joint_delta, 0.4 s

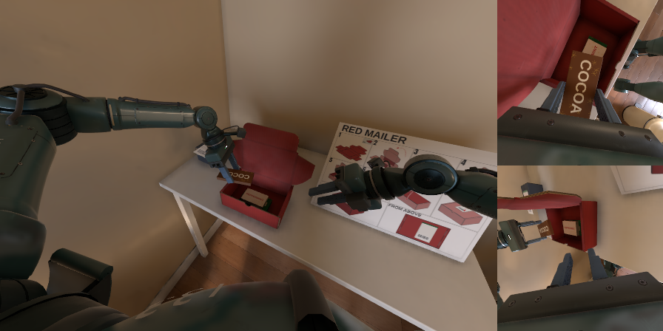R joints 80 56 -86 117 100 -46 57, 431 -78 162, 15 69 -71, 1 -72 -70, 30. L joints 103 47 -115 92 115 -61 -53, 500 189 116, 1 -35 -94, -100 -2 0, 55. Torso joints 353. Base. Camera 111 23 510, 73 21 -65, 27 -96 0

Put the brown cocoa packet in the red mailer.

R501499500500500499501500 L464404511500496526476497 B500500500
